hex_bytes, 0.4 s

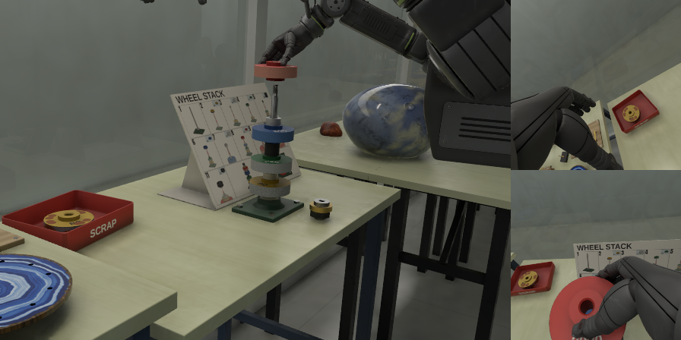R 46 114 1332, -37 73 -57, -64 25 73, 68, tips 13 1 105, 16 81 106, 2 82 105, -10 81 102, -23 78 91. L -139 -19 1023, 0 100 0, 95 0 -31, 81, tips 13 10 103, 18 -89 104, 3 -90 105, -11 -90 102, -24 -88 86. Base. Camera 1207, 1 27 96, 100 -5 0

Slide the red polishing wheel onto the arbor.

7188518EF7F38007F45707E9801801800800800800800800800800800800800800800800800800800800000800800800800800800800800800800800800800800800800800800
